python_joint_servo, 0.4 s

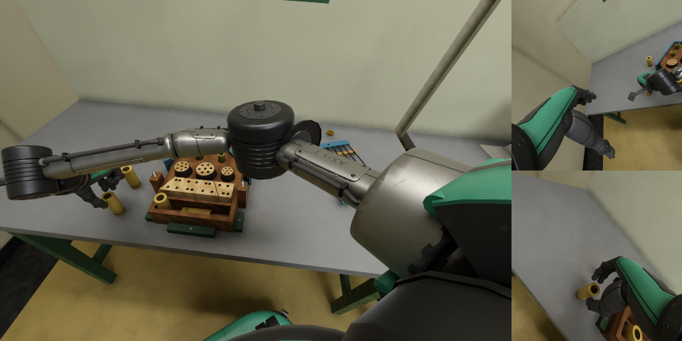R joints 83 -5 -92 71 41 -86 93, 531 133 81, 0 0 -100, 97 -24 0, 36, tips 15 22 124, 24 72 125, 6 73 125, -10 40 66, -21 39 60. L joints 107 85 -61 117 94 -91 24, 410 331 397, 0 0 -100, -99 16 0, 96, tips 15 12 123, 21 -106 124, 4 -106 125, -13 -107 122, -28 -104 102. Torso joints 272. Base. Head -28 43. Camera 114 -39 505, 58 -34 -74, -46 -88 4
right.servo_j([1.452, -0.083, -1.605, 1.236, 0.722, -1.503, 1.630])
right.gripper.move(0.036)
right.move_thumb(0.015, 0.022, 0.124)
right.move_index(0.024, 0.072, 0.125)
right.move_middle(0.006, 0.073, 0.125)
right.move_ring(-0.010, 0.040, 0.066)
right.move_little(-0.021, 0.039, 0.060)
left.servo_j([1.866, 1.477, -1.069, 2.040, 1.647, -1.590, 0.427])
left.gripper.move(0.096)
left.move_thumb(0.015, 0.012, 0.123)
left.move_index(0.021, -0.106, 0.124)
left.move_middle(0.004, -0.106, 0.125)
left.move_ring(-0.013, -0.107, 0.122)
left.move_little(-0.028, -0.104, 0.102)
torso.move(0.272)
base.move(0.000, 0.000, 0.000)
head.move(-0.486, 0.750)

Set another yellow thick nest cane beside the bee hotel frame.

right.servo_j([1.444, -0.084, -1.609, 1.232, 0.717, -1.497, 1.633])
right.gripper.move(0.030)
right.move_thumb(0.015, 0.028, 0.124)
right.move_index(0.024, 0.069, 0.125)
right.move_middle(0.006, 0.071, 0.124)
right.move_ring(-0.010, 0.040, 0.065)
right.move_little(-0.022, 0.039, 0.060)
